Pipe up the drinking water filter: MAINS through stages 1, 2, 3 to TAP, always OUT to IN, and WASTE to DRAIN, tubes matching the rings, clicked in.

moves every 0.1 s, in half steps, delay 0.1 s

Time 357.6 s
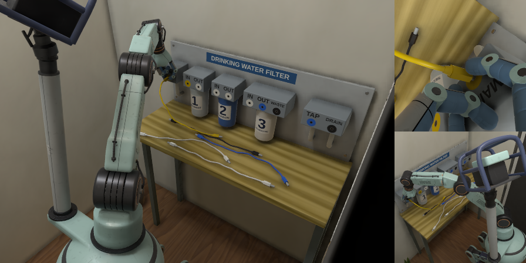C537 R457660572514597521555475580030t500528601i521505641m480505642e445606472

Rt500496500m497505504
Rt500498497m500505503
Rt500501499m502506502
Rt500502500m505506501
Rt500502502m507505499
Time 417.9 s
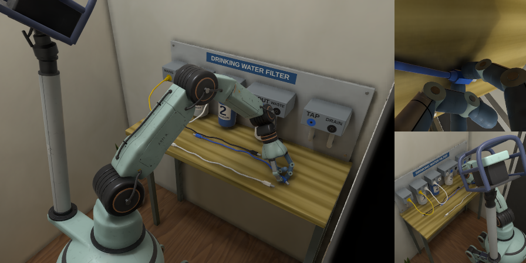C537 R573708453533582452546442432020t500528602i512503643m487504644e493606446

R499472502500472500500
R499470502500466500500
R500470500500464500500
R502470501499464502500
R502470504499462502500
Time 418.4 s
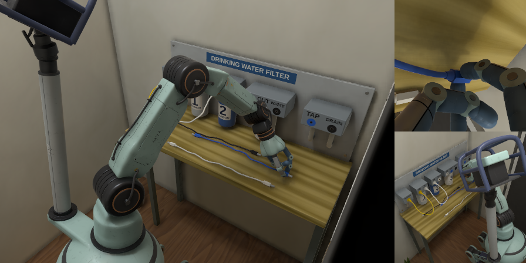C537 R573700453545582464564442449019t500528602i511502643m488504644e486598441

R502470504500462500500
R505470503500462500500
R507472505500462500500
R505472506500464500500
R505472506500464500500
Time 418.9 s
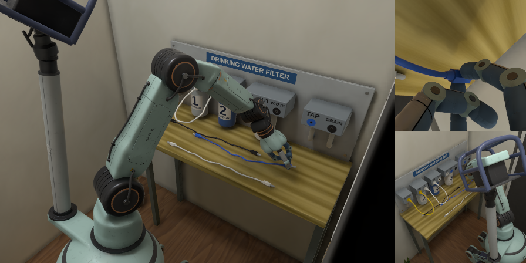C537 R574692455555582482578442475019t500528602i511502643m488504643e479590435

R508472506500462500500
R510472507500462500500
R510474507500464500500
R509474509500462500500
R509474509500462500500
